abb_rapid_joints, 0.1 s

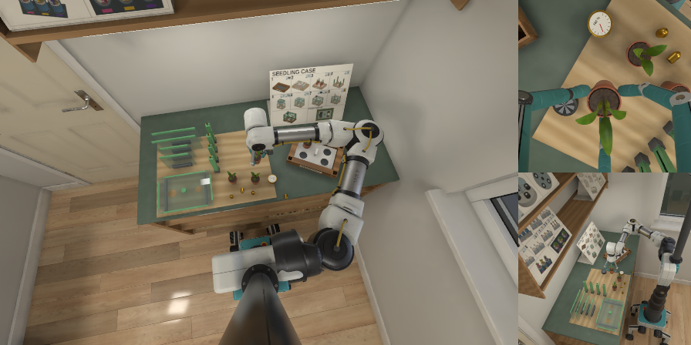R joints 91 39 -89 125 90 -91 -7, 474 -71 134, 0 0 -100, -6 100 0, 42, tips 0 -28 199, 23 13 199, -24 14 199. Torso joints 371. Base. Camera 56 -15 1031, 35 -6 -93, -17 -99 0
MoveAbsJ [91.4,38.7,-88.8,125.1,90.2,-91.0,-7.0], vmax, fine, tool0;
g_MoveTo 41.6;
Set_thumb [0.0,-27.8,199.0];
Set_index [22.7,13.3,199.2];
Set_middle [-23.7,13.6,199.4];
Set_torso [371.4];
Set_base [0.0,0.0,0.0];

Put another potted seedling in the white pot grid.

MoveAbsJ [91.8,49.1,-88.9,129.4,90.6,-91.3,-15.6], vmax, fine, tool0;
g_MoveTo 27.1;
Set_thumb [0.0,-23.5,198.2];
Set_index [17.1,9.3,197.9];
Set_middle [-17.6,10.3,198.0];
Set_torso [370.3];
Set_base [0.0,0.3,0.0];
